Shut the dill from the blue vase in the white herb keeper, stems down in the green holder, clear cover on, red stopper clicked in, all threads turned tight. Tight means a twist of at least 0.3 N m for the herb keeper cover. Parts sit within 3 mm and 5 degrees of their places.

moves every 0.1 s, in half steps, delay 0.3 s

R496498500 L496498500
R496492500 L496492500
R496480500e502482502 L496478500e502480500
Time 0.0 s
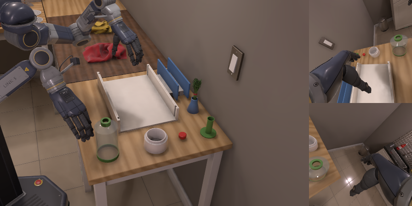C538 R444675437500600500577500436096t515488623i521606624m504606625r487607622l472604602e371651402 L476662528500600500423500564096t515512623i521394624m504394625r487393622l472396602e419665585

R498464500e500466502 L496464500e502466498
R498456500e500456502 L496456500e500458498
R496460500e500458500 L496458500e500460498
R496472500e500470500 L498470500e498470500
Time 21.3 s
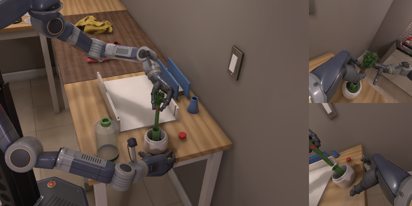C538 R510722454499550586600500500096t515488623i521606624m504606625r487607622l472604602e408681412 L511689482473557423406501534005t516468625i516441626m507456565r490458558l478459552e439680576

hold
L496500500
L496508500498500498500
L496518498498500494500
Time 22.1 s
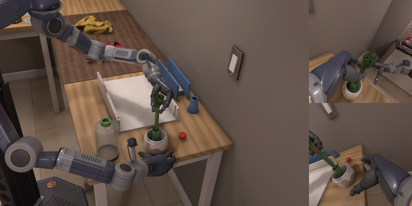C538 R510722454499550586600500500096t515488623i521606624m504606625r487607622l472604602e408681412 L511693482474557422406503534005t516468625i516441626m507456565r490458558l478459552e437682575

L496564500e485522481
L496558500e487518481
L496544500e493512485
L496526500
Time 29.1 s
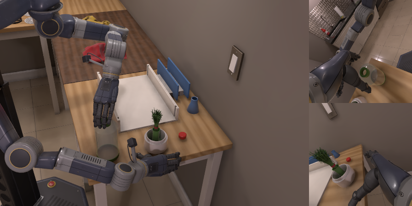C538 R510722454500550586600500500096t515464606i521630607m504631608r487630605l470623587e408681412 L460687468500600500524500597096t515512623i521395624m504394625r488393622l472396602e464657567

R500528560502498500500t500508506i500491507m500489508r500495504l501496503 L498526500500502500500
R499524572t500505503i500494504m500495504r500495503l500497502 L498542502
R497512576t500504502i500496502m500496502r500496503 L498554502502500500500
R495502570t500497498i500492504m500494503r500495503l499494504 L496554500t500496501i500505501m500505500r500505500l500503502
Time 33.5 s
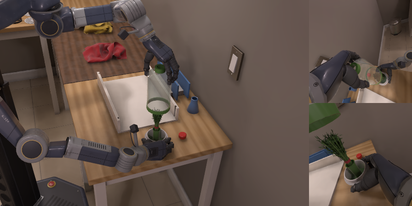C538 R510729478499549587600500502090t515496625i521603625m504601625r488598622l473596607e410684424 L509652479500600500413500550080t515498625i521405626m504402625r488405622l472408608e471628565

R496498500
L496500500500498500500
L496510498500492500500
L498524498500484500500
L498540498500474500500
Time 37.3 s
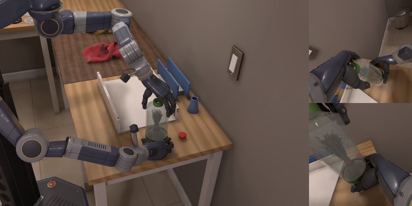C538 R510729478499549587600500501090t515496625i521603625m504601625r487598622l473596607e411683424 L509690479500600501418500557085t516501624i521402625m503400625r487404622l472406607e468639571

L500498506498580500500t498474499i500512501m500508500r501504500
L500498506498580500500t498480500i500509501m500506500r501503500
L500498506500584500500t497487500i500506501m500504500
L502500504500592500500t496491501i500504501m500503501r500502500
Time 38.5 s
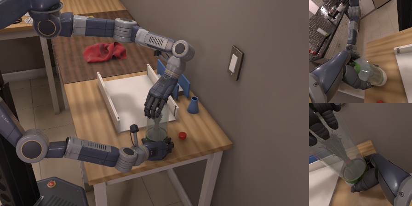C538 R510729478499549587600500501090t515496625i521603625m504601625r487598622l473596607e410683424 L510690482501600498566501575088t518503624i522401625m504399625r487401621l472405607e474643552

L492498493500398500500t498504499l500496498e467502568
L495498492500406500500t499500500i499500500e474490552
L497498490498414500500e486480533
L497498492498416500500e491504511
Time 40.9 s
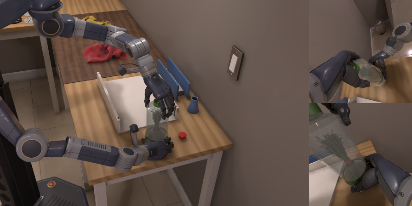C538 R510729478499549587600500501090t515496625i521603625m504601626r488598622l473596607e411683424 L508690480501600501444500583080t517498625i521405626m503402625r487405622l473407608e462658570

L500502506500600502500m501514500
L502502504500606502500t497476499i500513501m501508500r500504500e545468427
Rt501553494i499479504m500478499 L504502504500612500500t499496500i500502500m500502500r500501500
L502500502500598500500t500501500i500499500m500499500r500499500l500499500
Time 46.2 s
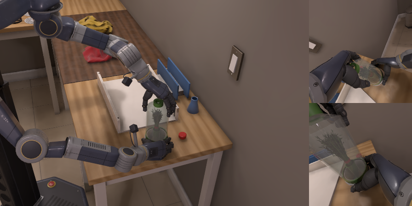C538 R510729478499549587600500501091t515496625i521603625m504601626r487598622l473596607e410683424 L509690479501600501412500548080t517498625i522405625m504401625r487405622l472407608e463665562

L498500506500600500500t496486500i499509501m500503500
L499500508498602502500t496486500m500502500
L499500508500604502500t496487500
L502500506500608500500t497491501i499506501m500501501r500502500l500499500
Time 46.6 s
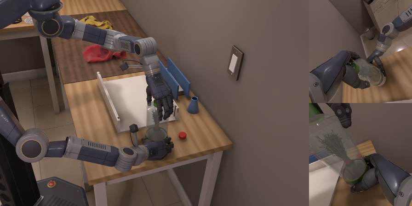C538 R510729478499549587600500501091t516496625i521603625m504601626r487597622l473596607e411683424 L508690481501600501468500595081t516499625i522405626m504401625r487405621l472407608e461662567

L504500504500614500500t499498500i500502500m500501500r500501500e552446417
L504500502498608500500t500501500i500499500m500499500r500499500
Rt499553494i500480504r501491501 L500498500498566500500t500502500i500498500m500498500r500498500l500498499
L496498498500512500500t499503500i500497500m500496500r500496500l500497499
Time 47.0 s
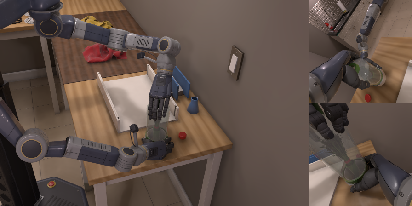C538 R510729478499549587600500501091t516496625i521603625m504601626r487597622l473596607e411683424 L509691483501600500546500589083t516500625i522404625m504401626r487404621l472406607e470655555

L494498496502454500500t499504500i500496500m500495500r500494500l500496498
L492498495502410500500t498510498i499493499m500495500r500491500l500491495e465538574
L492498495500392498500i499494499e456542581
L492498493498390498500t499505499l500495498e455538567
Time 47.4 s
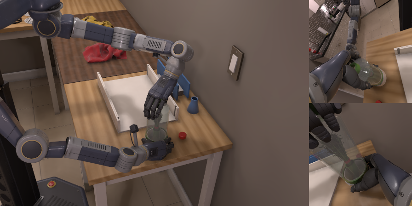C538 R510729478499549587600500501091t515496625i521603625m504601626r488598622l473596607e410683424 L509691482500600500557500582091t516504624i522400625m504396625r487400621l472403606e471653552

L495498490498394500500t500501500e459544537
L497498490498400500500e471540512
L499498490500402500500e484530499
L501498492500400500500e499516484
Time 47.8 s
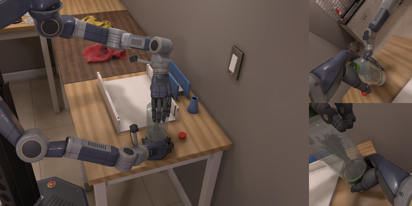C538 R510729478499549587600500501091t515496625i521603625m504601626r488598622l473596607e411683424 L508691481501600501481500598096t515513623i521394624m504394626r487393621l472396602e462662566

L501498492500396500500
L503498492500390500500t500499500i500501500m500501500r500501500l499501500
L504500494502388500500t500495501i500505501m500505499r500506500l500504502
L504500496502388500500i500507501m500505500l500505503e535490406
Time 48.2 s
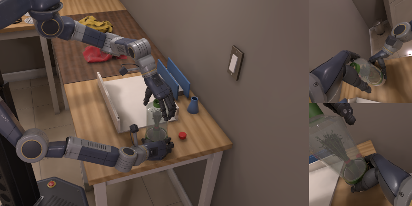C538 R510729478499549587600500501091t515496625i521603625m504601626r488598622l473596607e410683424 L509691480500600500419500558096t515512623i521394624m504393626r487393621l473398603e461667563

L502498498502416498500t500492501i500508501m500505500r500505500l500505502
L500498498504462498500t500493500i500506500m500506500r500506500l500504502
Lt500494500i499500500m500505500r500506500l500501501
L496500502t500495500i500499500m500500501r500506500l500508502
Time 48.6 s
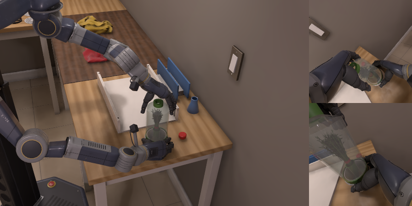C538 R510729478499549587600500501091t515496625i521603625m504601626r488598622l473596607e411683424 L511690479501600500401501486091t515506624i521402625m504399625r487400621l473405607e466667547

Lt500489501i500507501m500504500r500505500l500502501
L494500502500518500500t500469499i500518501m500510500l500498499
L494500500500544500500t502451492i499528500m500517499r501508501l499494498
L492500501500570502500t502446489i499529499m500517499r501509501e484502561
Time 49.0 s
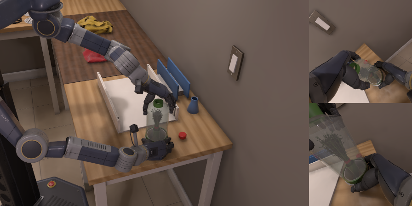C538 R510729478499549587600500501091t515496625i521603625m504601626r488598622l473596607e410683424 L511691479500600501402501483084t516500624i521403625m504400625r487405621l473413610e467666546

L490500503500588502500t502446488i499530498m500518499l499498499e477500573
L490500505500596500500t501447488m501518499e473500570
L492500505500600500500t500447488i500531499e476496558
L494500506498600500500e487490541
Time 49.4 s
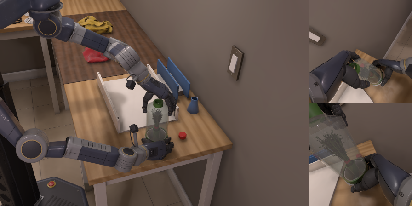C538 R510729478499549587600500501091t515496625i521603625m504601626r488598622l473596607e410683424 L510691479500600501405500530080t518498625i521405625m503402625r487405621l473409608e463667557

L496500506498600500500
L496500506498600502500
L498500506500598502500
L498500504500594500500
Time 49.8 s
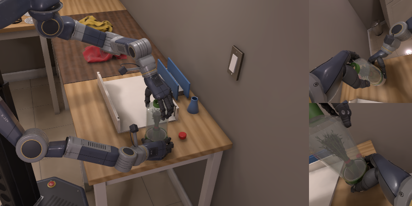C538 R510729478499549587600500501091t515496625i521603625m504601626r488598622l473596607e410684423 L508691480501600501450500587080t517498625i521405625m504402625r487405621l473411609e460665567

L500500504498586500500t499447488
L500500504498574502500
L498498502500560500500e529468458
Rt501553494i500481504r501490501 L498498500500546500500
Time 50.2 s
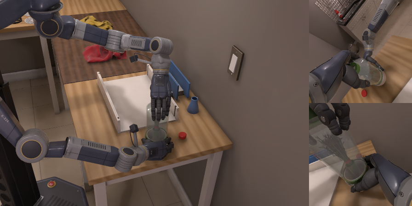C538 R510729478499549587600500501091t515496625i521603625m504601626r488598622l473596607e410684423 L509691482501600500517500599080t517498625i521405625m504402625r487405621l473411609e465660561

L498498500500538500500t497447488
L496498500500526502500
hold
L496498498500506500500t495447488m502518499
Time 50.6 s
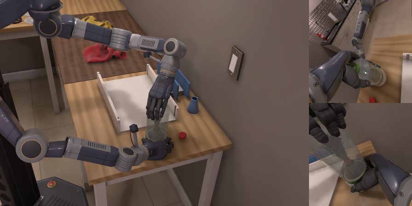C538 R510729478500549587600500500091t516496625i521604625m504601626r488597622l473596607e410684424 L509691483501600499551500586080t519498625i521405625m503402625r487406622l473411609e470655554

hold
hold
L496498498500512500500t494447488r502508500
L496498500500526500500
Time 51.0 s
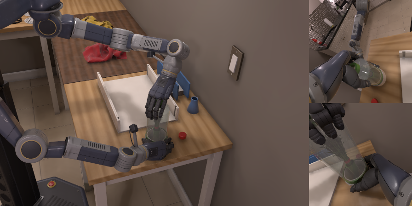C538 R510729478501549587600499500091t516496625i521604625m504600626r488597622l473596607e410684424 L509691483501600499555500584080t519498625i521405625m504402625r487406622l473411609e471654553

Rt499553494 L496498500498534502500t493447488
L496498498500532502500
L496498498500524500500
Lt492446487
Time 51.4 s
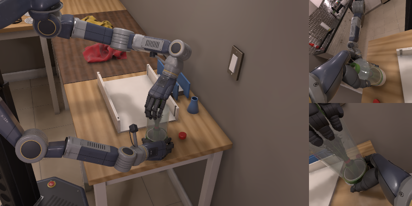C538 R511729478501549587600499500091t516496625i521604625m504600626r488597622l473596607e410684424 L509691483501600499565500576080t519498625i520405625m504402625r487406622l473411609e472653549

hold
hold
L494498498500514502500
L494498498500522502500t491446487m502517499r503508500
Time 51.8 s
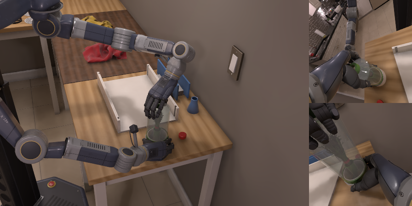C538 R511729478501549587600499499089t516498625i520602625m503600626r487596622l473596607e410684423 L510691483501600499571500570080t518499625i521405625m504403625r487407621l473411609e473651547

Rt498552494 L494498498498522500500
L494500498498520500500
Lt489447487i500528498
hold
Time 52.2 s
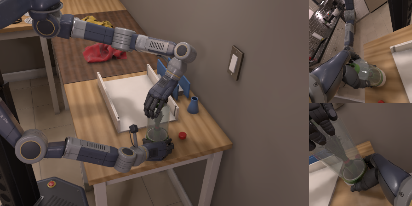C538 R511729477502549587600499499088t516498625i520602625m503600626r487596623l473596607e410684423 L510691483500600499577500564078t518498625i521407626m504403625r487406621l473411609e474650544

Rt497551493 L494500498
hold
Lt495458494i499520500m502512500r502506500l500498499
Lt495486500i500507500m501504500r501502500l500499500
Lt499501500i500499500m500499500r500499500
Rt496551493m502479499 Lt498502500i500498500m500498500r500497500l500497499
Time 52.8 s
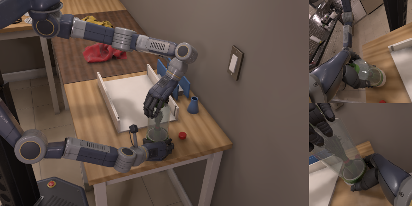C538 R511729477502549587600499498088t516499625i520603625m503600625r487596623l473596607e409684423 L510691483501600499579500562078t518498625i522408626m504404625r487407621l473410609e474649543

Lt497502500i500497500m500496500r500496500l500497499
Lt497502500i500496500m500495500r500495500l500496498
Lt495511498i500490499m500492500r500492500l499488494
Lt494511497r501493500
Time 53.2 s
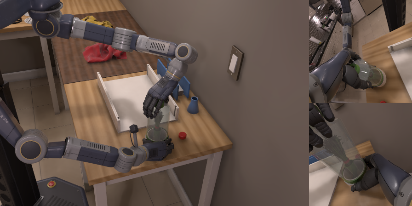C538 R511729478500549587600500500088t515498625i520602625m504600626r487596623l473596607e410683423 L510691483500600499580501560084t521503624i522405625m504402625r487405621l473409608e474649543

Lt495508498i499495499r501493500
Lt498501500l499494497
Lt500498501
hold
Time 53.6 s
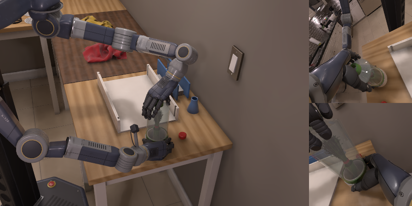C538 R511729478499549587600501501088t514498625i521602625m504600626r488596623l473596607e411683423 L510691483500600499581501559096t516514622i522395624m504394625r487396622l473401605e474649543

Rt499550494m500478500 L496494500
L496476500e506482496
L498454500
L502426502500496498500
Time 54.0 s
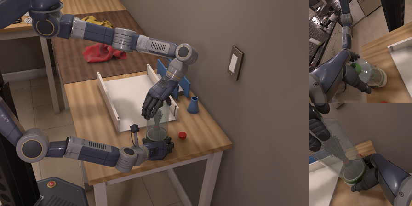C538 R511729478499549587600501501088t514498625i521602625m504600626r488596623l473596607e411683423 L510691483500600499581501559096t515513623i521395624m504394625r488393622l472396602e474649543

L510408505500490500500t500491502i500507501m500504500r500505500l500503502
L539420517500474500500t500483502i500515501m500512500r500512500l501509505
L570450525500458500500i500514501m500512500r500512500
L586488530502450500500t500489500i500511500m500512500r500512500l500509504
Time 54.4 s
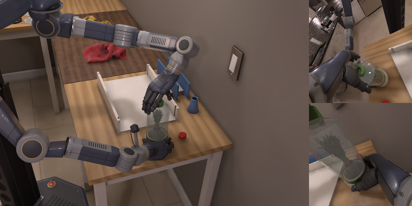C538 R511729478499549587600501501088t514499625i521602625m504600626r488596623l473596607e411683423 L511676483501600499578500562096t515510623i521397625m504394625r488394622l472396603e476642543

L584520530502448500500t500491499i500511500m500512500r500512500l500509503
L566556525500448500500t500490500i500509500m500512500r500512500l500509502
L545586517500448498500t500496500i500504500m500505500r500505500l500507501e494542526
L527604512502448498500t500496500i500502500m500505500r500505500l500505500e485560545
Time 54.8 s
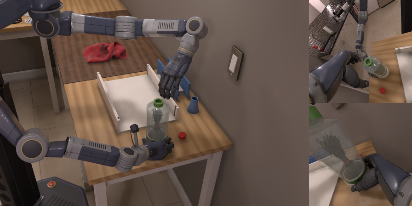C538 R511729478499549587600500501088t514498625i521602625m504600626r488596623l473596607e411683423 L526671488500600499557501582068t515494625i521413626m504409625r488409622l472407608e477634540

L514608507500448498500t500496500i500503500m500501500l500504500
L506608504500448498500t501480497i500512498m500506499l500502500
Rt500550494r500492501 L504608502500448498500t500495500i500504500m500502500
L504608500500448500500t500505500i500496500
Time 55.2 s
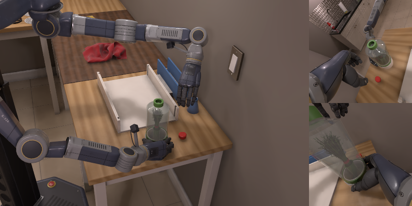C538 R511729478499549587600500501088t514498625i521602625m504600626r488596623l473596607e411683423 L536690492500600500521500598053t515487625i521420626m504418625r488419622l472417609e474646548

L502602500500450500500e471558518
L500578500500462498500e477540512
L500550502500476498500
L498526500500488498500
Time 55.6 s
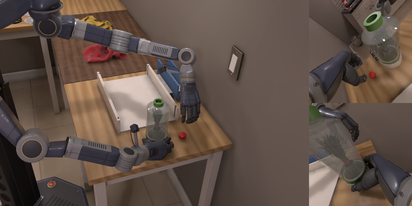C538 R510729478499549587600500501088t515498625i521602625m504600626r487596623l473596607e411683423 L538716493499600500477500597047t515483624i521422625m504421625r488420622l472418609e468661554

L496512500500494498500
L496504498
hold
hold
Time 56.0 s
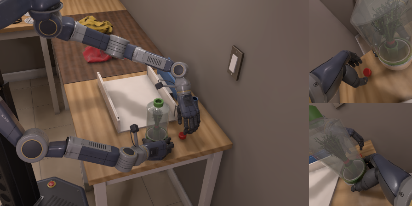C538 R510729478499549587600500501088t515498625i521602625m504600626r487596623l473596607e411683423 L539723493500600500466500594049t515485624i521420625m504421625r488420622l472418609e465665555

hold
hold
hold
L496496500
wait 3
L496516500
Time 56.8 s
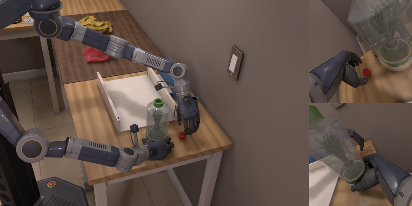C538 R510729478499549587600500501088t515498625i521602625m504600626r487596623l473596607e411683423 L539723493500600500466500594049t515485624i521420625m504421625r488420622l472418609e465665555

L496536500t500496500i500504500m500504500r500504500l500504500
L496544500t500495500i500505500m500505500r500505500
L496538500500498500500i500505500m500505500r500505500l500504500
L496522498t500496500i500505500m500505500r500505500l500504500
L498506500500500500500t500497500i500505500m500505500r500505500l500504500
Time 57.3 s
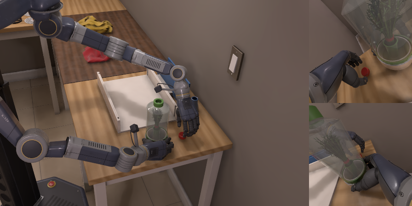C538 R510729478499549587600500501088t515498625i521602625m504600626r487596623l473596607e411683423 L539730493500600500466500594043t515482624i521424625m504424625r488423622l472421609e464667553

Lt500497500i500505500m500505500r500505500l500504500
Lt500496500i500505500m500505500r500505500l500505500
Li500505500m500505500r500505500l500505500
Lt500499500i500505500m500505500r500505500l500505500
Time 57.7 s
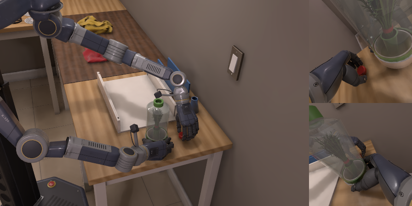C538 R510729478499549587600500501088t515498625i521602625m504600626r487596623l473596607e411683423 L539733493500600500465500594034t515479624i521429625m504430625r488429622l472426609e464668552

L496494500t500496499i500502499m500501499r500505500l500506500
L496476500500502500500t501487497i500504498m500502498
L494454498500504500500t501479494i500508497m500503498
L488428495500506500500t501479494i500510497m501506498e509474521
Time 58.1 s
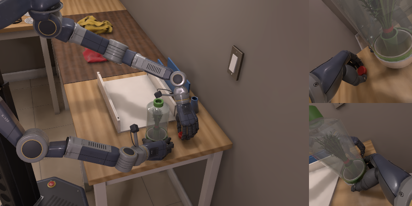C538 R510729478499549587600500501088t515498625i521602625m504600626r487596623l473596607e411683423 L539733493500600500465500594029t515478625i521434626m504434626r488435622l472432609e464668552

Rt501550494 L480410493500508500500t501481495i499511497l500501500e510468527
L475400490500510500500m501508498e510466525
L473398490500510500500e511466521
L473398490500510500500e513462515
